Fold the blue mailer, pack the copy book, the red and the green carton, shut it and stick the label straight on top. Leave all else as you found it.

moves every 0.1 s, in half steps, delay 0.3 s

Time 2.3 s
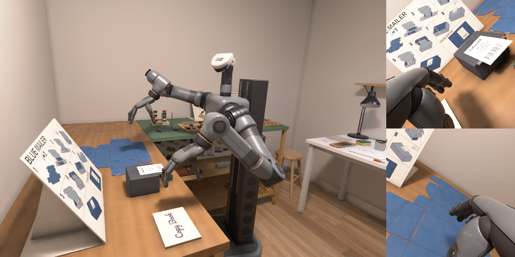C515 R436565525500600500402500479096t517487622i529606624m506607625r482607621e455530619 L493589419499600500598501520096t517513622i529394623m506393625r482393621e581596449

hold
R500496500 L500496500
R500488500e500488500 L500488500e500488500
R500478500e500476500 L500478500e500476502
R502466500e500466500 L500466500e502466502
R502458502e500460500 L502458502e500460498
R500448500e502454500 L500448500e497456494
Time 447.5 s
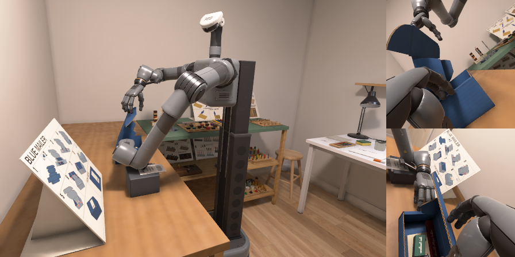C515 R424551536501600502454503411064t516507623i527587624m506587625r484587621e441506647 L428598491484578560519563424064t516494624i527414625m506411625r484413621e496513443

R487500494517470491500 Li499505500
R485504494512468496500
R485510494506466499500 Lm500524496
R483520496498466500500i500500499
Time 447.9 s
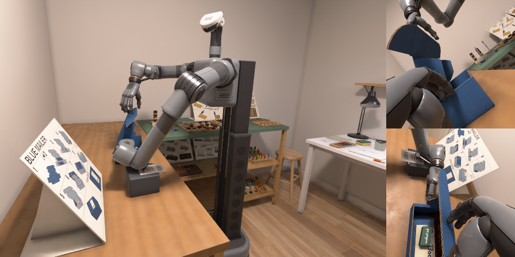C515 R423550535507598521468522408063t516507623i527585625m506587625r484587621e436502638 L428598491484578561519563424064t516494624i527414625m506411625r484413621e496513443

R482528499490468499500 Li500504500
R486536502486474500500i500502499 Lm500525496
R494542503488484500500i500502500
R505542503490492499500i500502500
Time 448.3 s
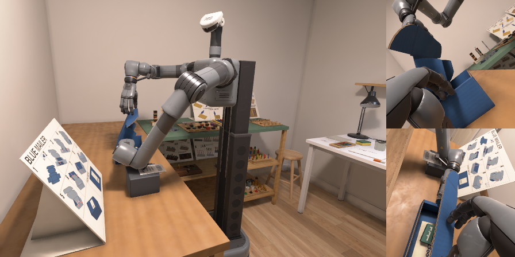C515 R421551535502597526492526404063t516507623i527585625m506587625r484587621e434502634 L428598491484578561519563424064t516494624i527414625m506411625r484413621e496513443

R513542506 Lm500525496
R520542509500502500500i500503500e511510519 Li500503500
R520542513502506500500i500503501e511508517
R520542515504508499500e511508519 L502530498m500525496
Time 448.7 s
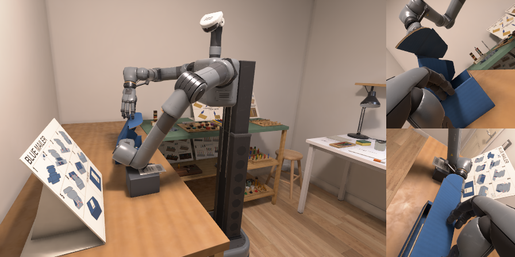C515 R421558535499599516506516402063t516507623i527585624m506587625r484587621e436507638 L428598491484578560519563424064t516494624i527414625m506412625r484413621e496513443

R521542519504508499500 Li500502501
R514532516 Lm500525496
R505516507502502500500 Li500501501
R498506500i500498500
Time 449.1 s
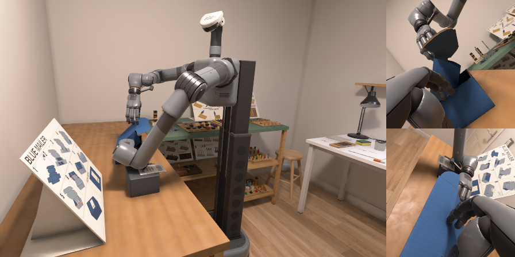C515 R426566538500599516504516401065t516507623i527588625m506587625r484587621e438509642 L428598491484578560519563424063t516494624i527415625m506412624r484413621e496513443

Li500500499m500525495
R496504499i500497500
R491514505 Li500499500m500526495
R486530516
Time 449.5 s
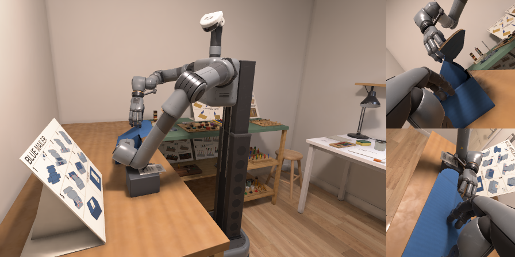C515 R429569540500599517501517401065t516507623i527589625m506587625r484587621e440510644 L428598491484578561519563424063t516494624i527415625m506412625r484413621e496513443

R483542525i500498499
R484544529 L502530498i500498500
R488542530 Li500497500
R492538529i500499500
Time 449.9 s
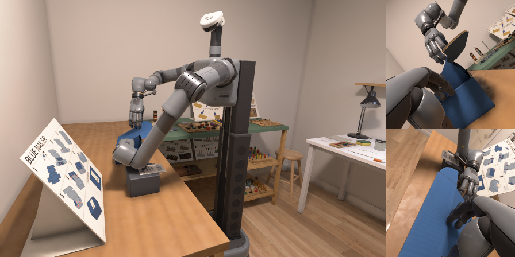C515 R428572542500598517501517402064t516507623i527587625m506587625r484587621e441511645 L428598491484578560519563424063t516494624i527415625m506413625r484413621e496513443

R496534529
R496528525500498500500 Li500496500
R493526519500496500500i500499501
R494522515 Li500495500
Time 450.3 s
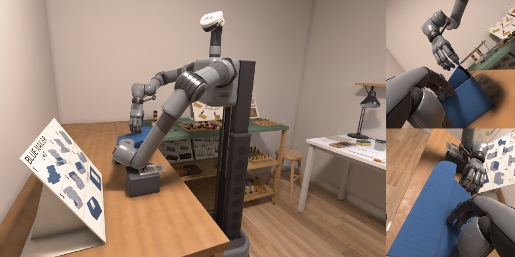C515 R427580548500599517501517401064t516507623i527586624m506587625r484587621e444513649 L428598491484578560519563424063t516493624i527415625m506413625r484413621e496513443

R494520515500498500500
R492518513498496500500
R493516509 Li501494500
R495510505 Lm500526495
